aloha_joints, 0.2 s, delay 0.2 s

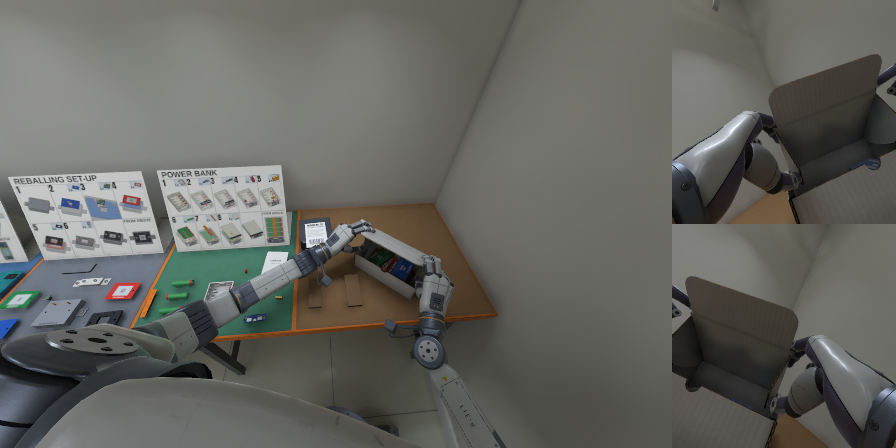R joints -2 19 -36 98 -102 -37 125, 550 -105 118, 89 16 -43, 44 -11 89, 55, tips 14 12 125, 24 83 126, 6 82 125, -10 40 66, -22 39 60. L joints 19 29 -41 77 5 28 40, 613 80 119, 60 -68 -43, -42 19 -89, 56, tips 15 -11 125, 24 -82 125, 6 -82 125, -10 -41 66, -21 -39 60. Torso joints 781. Base. Camera 127 25 691, 66 22 -72, 31 -95 0
[0.337, 0.498, -0.714, 1.344, 0.082, 0.492, 0.700, 0.58, 0.015, -0.011, 0.125, 0.024, -0.082, 0.125, 0.006, -0.082, 0.125, -0.010, -0.041, 0.066, -0.021, -0.039, 0.060, -0.034, 0.337, -0.634, 1.708, -1.785, -0.649, 2.175, 0.58, 0.014, 0.012, 0.125, 0.024, 0.083, 0.126, 0.006, 0.082, 0.125, -0.010, 0.040, 0.066, -0.022, 0.039, 0.060, 0.781, 0.000, 0.000, 0.000]

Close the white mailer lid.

[0.391, 0.537, -0.774, 1.327, 0.051, 0.516, 0.730, 0.56, 0.016, -0.011, 0.125, 0.024, -0.081, 0.124, 0.006, -0.082, 0.125, -0.010, -0.041, 0.066, -0.021, -0.039, 0.060, -0.088, 0.332, -0.553, 1.805, -1.608, -0.553, 2.015, 0.80, 0.017, -0.001, 0.124, 0.023, 0.092, 0.126, 0.006, 0.092, 0.125, -0.010, 0.040, 0.066, -0.022, 0.039, 0.060, 0.781, 0.000, 0.000, 0.000]
